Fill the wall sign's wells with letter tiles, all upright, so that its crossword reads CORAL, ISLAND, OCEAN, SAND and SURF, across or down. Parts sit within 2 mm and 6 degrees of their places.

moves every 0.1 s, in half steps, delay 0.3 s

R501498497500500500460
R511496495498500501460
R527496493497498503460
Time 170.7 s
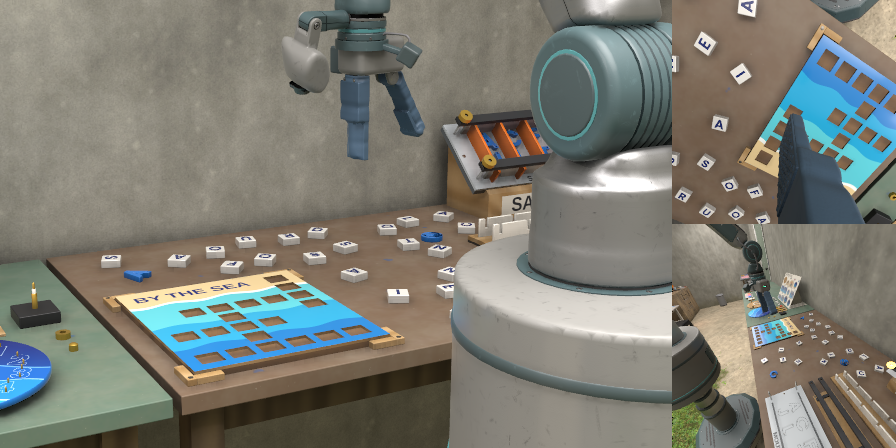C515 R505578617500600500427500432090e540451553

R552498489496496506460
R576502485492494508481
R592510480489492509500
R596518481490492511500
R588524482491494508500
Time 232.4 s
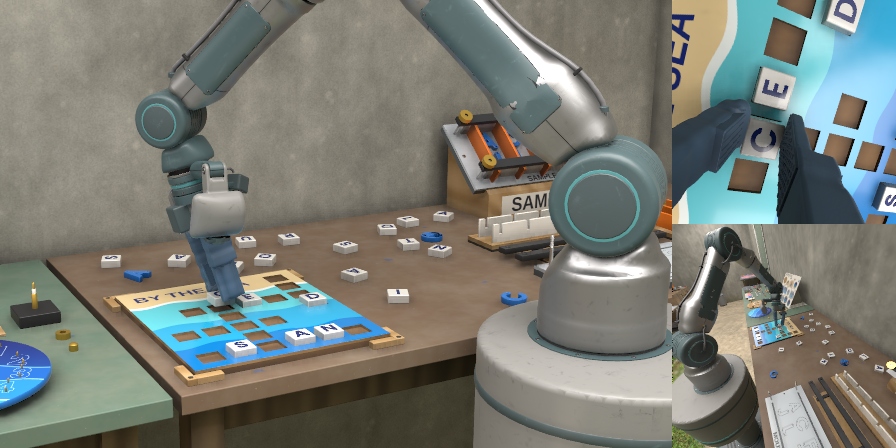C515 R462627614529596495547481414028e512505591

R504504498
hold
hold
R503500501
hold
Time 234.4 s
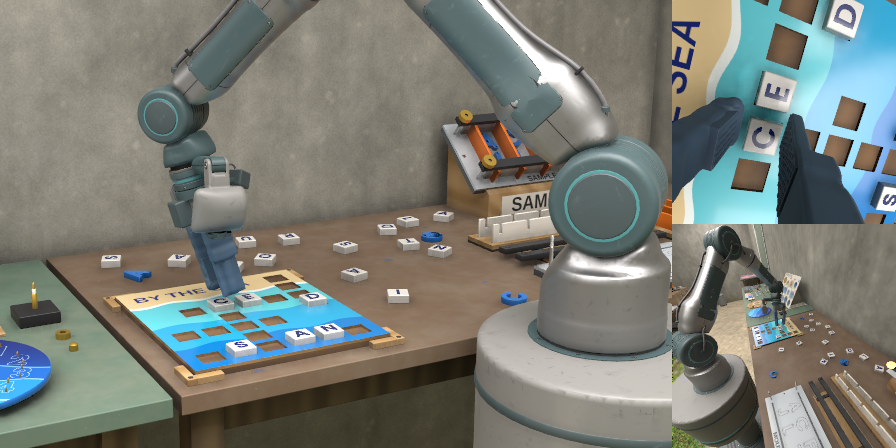C515 R462624616528596495547482414033e513504592

R500486596499508507500
R501492600497508508500
R501494600497508508500
R500498600499508507500
R500500600499508507500
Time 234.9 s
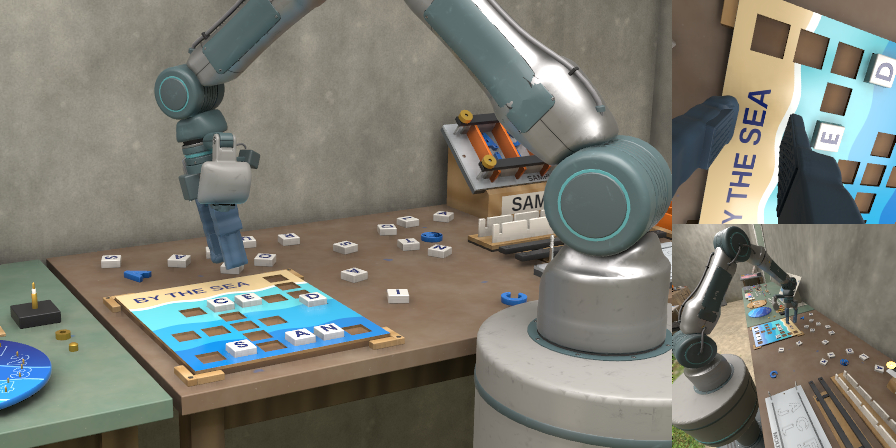C515 R461621637523597491542482411037e515506601

R501502600499508507500
R501502600499508509500
R500506600499508509500
R501508598499508507500
R499510594499508507500
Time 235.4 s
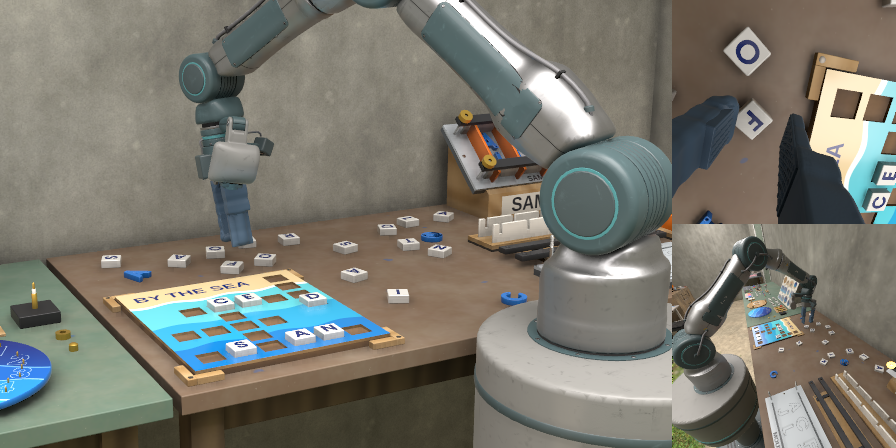C515 R461621667514598486536482409037e516517620

R498508588501508508500
R500506576501506506500
R502506560500506504500
R501504537
R502500519502502504500
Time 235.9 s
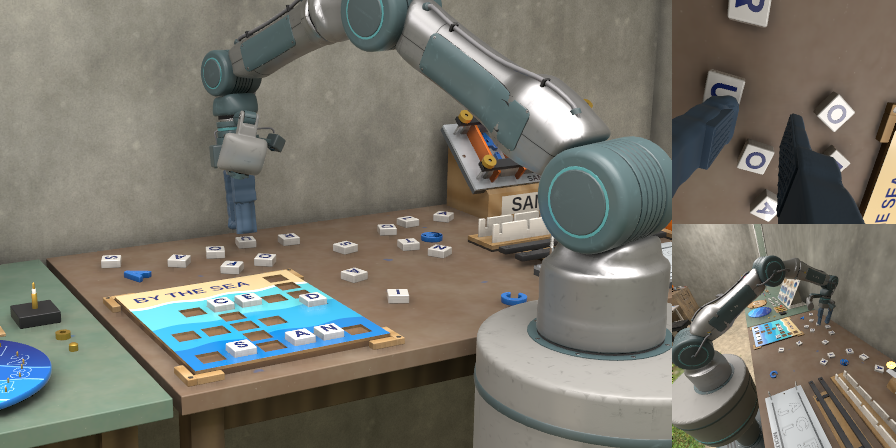C515 R460624692507598483531482406037e517534634

R501498506
hold
hold
hold
hold
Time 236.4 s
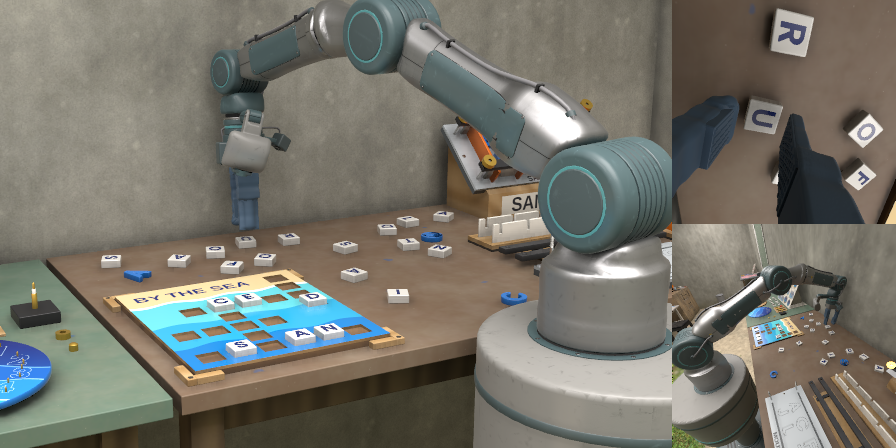C515 R460625698505598483529483406037e517539638

hold
R500496496
hold
hold
R501498497
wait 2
R501508497
R500520496
R500526496
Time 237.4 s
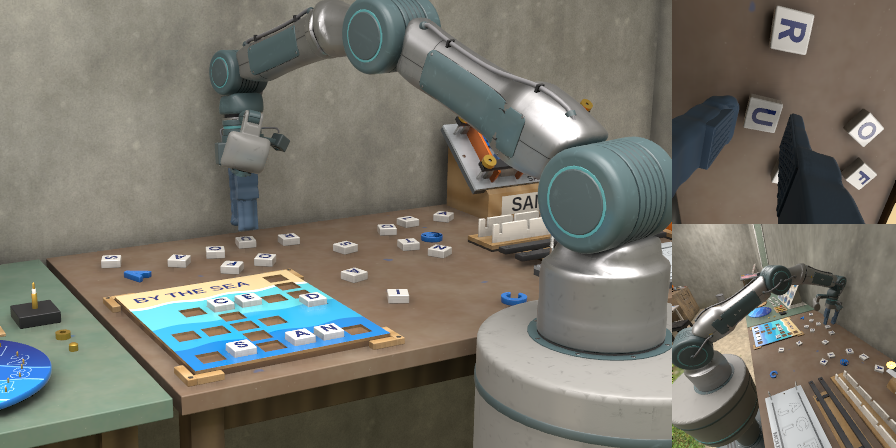C515 R460625698505599483529483406037e517539638

R503522497
R504516498
R502508499
hold
hold
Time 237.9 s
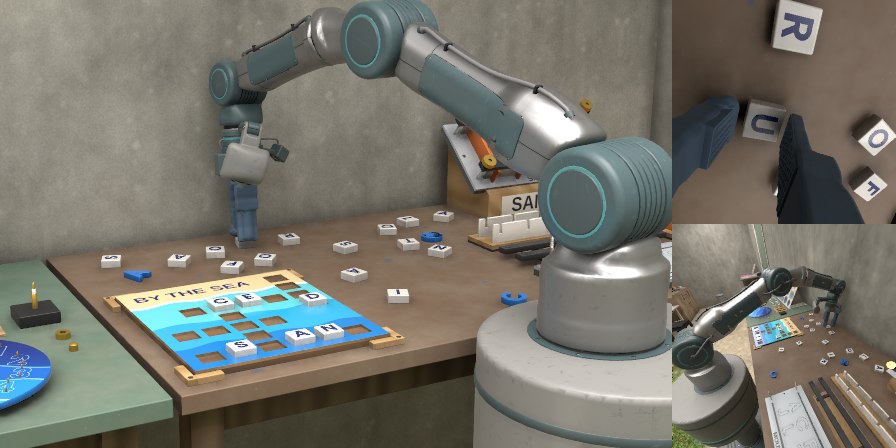C515 R460631697505598483529483406037e516541638

R503496497500500500463
hold
hold
hold
hold
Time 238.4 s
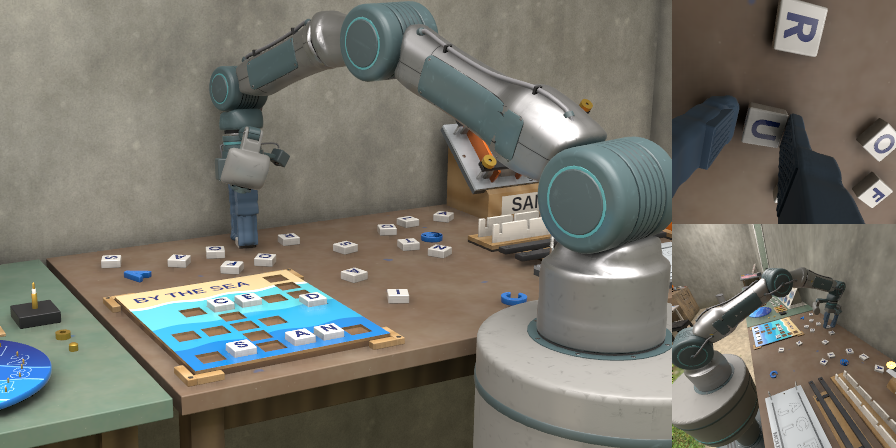C515 R460631697505598483529483406028e516541638

hold
R501484497
R500470496500502500500
R499468487500508500500
R500478474500518500500
R497484451500536500500
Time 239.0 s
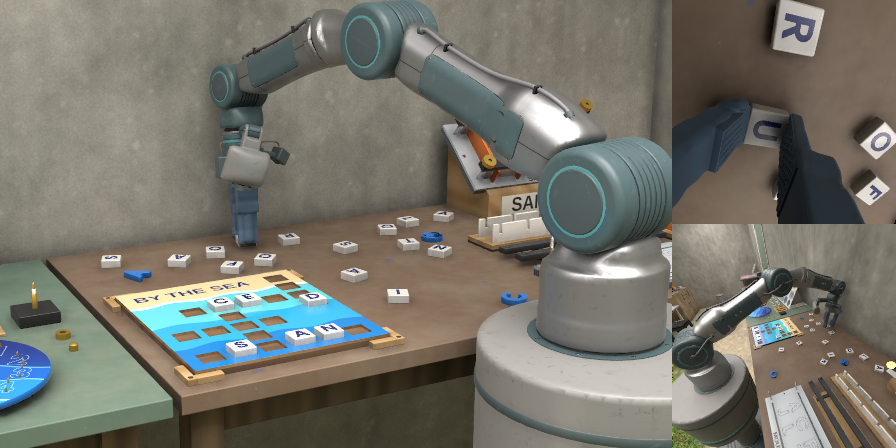C515 R460628697505598483528483406028e517540638

R493484429500552500500
R493482414500564500500
R494482409500568500500
R492484410500572500500
R492486410500574500500
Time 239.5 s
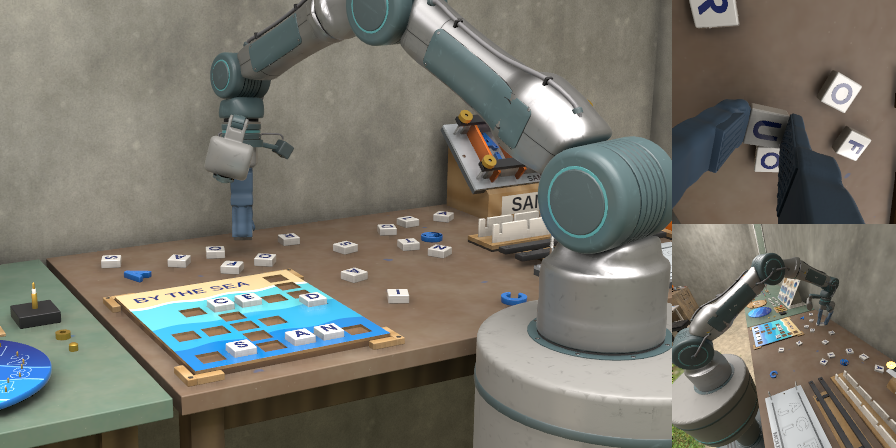C515 R458624683498599483491483402028e519524629

R494486409500572500500
R494486409498572501500
R495488413498574501500
R495490413500574500500
R496492415500572500500
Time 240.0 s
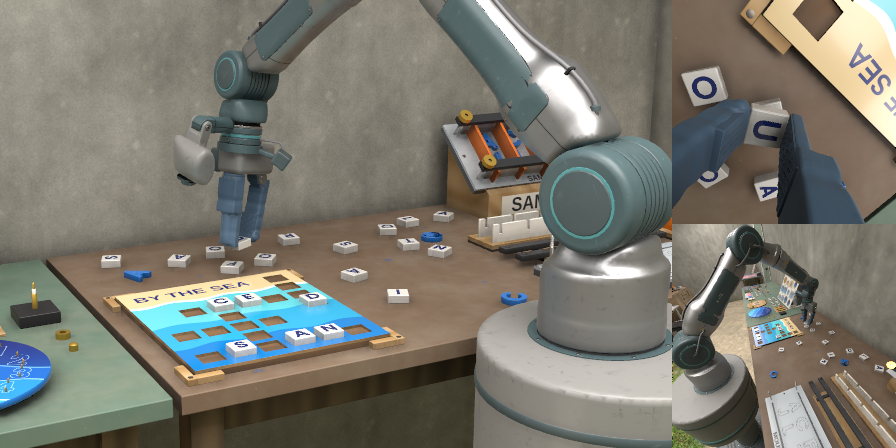C515 R456621659488599488432483429028e524506613

R498496414500572500500
R499498416498574501500
R500498415498574501500
R501500417500574500500
R503502416499572498500
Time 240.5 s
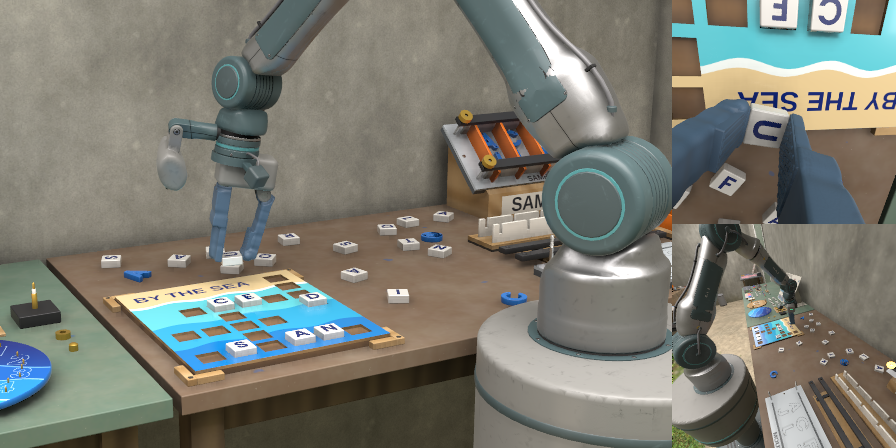C515 R455620635483598499402483489028e527495598

R505504415499572498500
R508504416500574500500
R508504418500572500500
R508506423498566501500
R507510434498556501500
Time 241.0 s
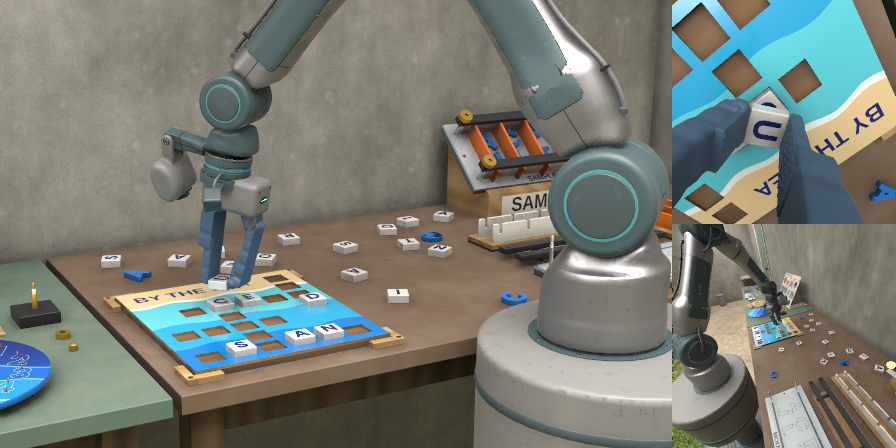C515 R455622613486598510417483553028e528491584

R506512447500546500500
R507510465500532500500
R505504481498518501500
R503500492
hold
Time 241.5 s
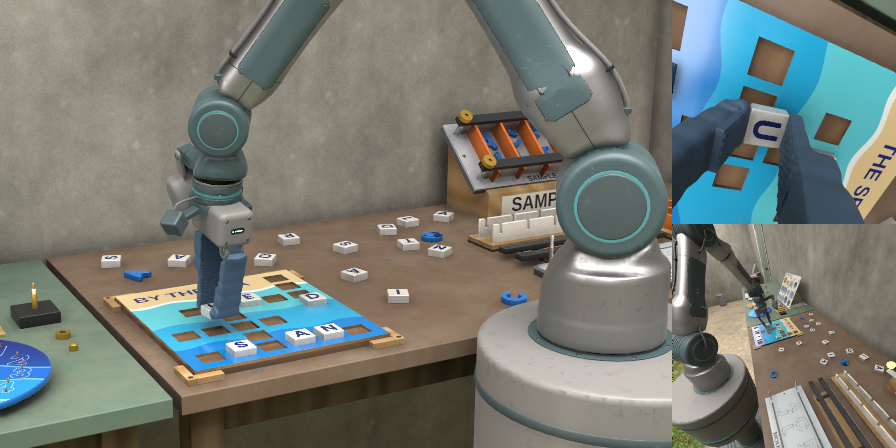C515 R456625597491598516449482584028e526491576

R502498499500500500500
hold
hold
R503502501503500501500
R503508501505500502500
R504510498
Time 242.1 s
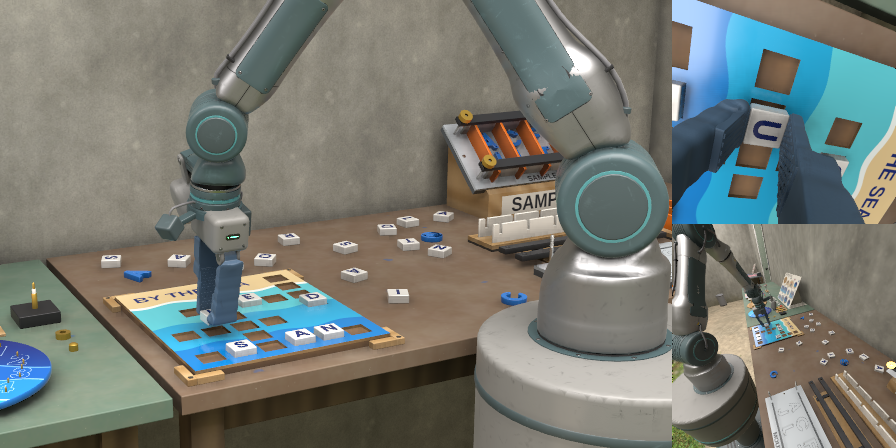C515 R456625595492599515453483587028e525492575

R504510498
R503510501
R501508502
R503506501
R502506499
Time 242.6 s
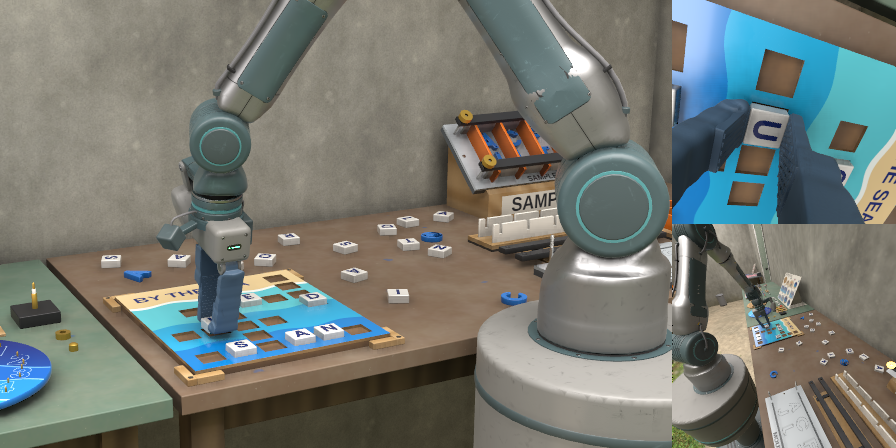C515 R456628595491598517453480586028e523493575

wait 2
R503506501
R503506503
R505506502
R506504498
R504498494
R499498494
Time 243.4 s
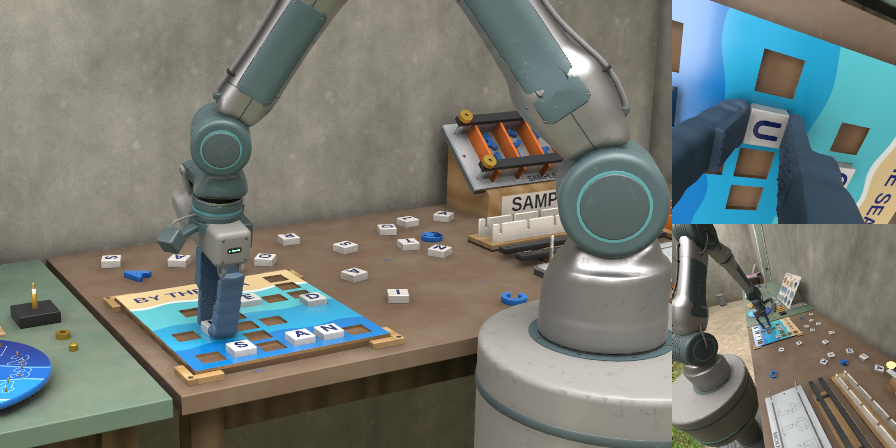C515 R456630596491598517453481586028e522493575

R499500498
R498500501500500500500
R501498502
R503498501
hold
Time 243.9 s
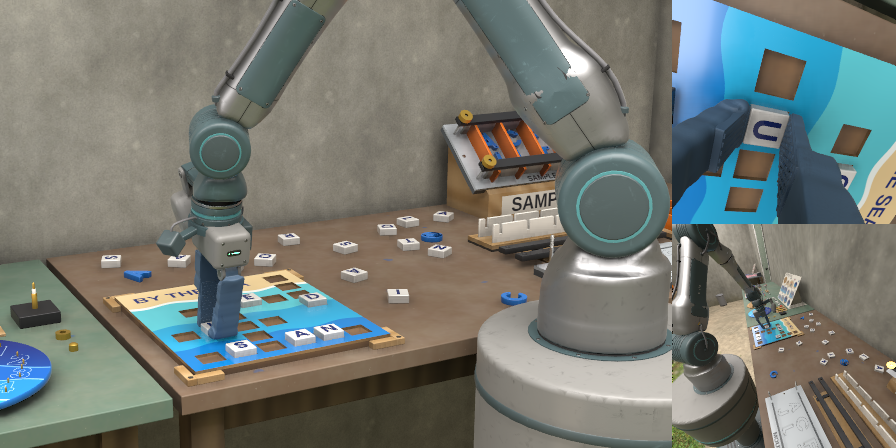C515 R456630595491598517453481586028e522494575

hold
hold
R503496501500500500510
R503496501500500500504
hold
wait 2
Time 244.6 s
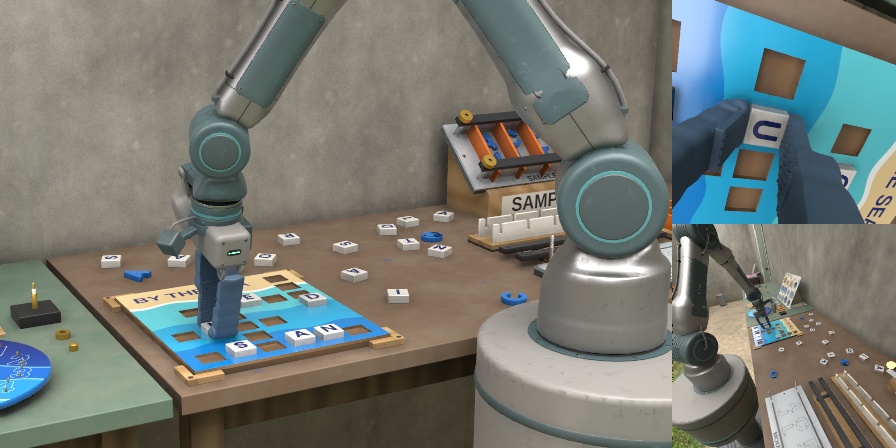C515 R456629595491598517453481586030e522493575

hold
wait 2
R502484499
R501472502
R494472511502494499500
R485480526502490499505
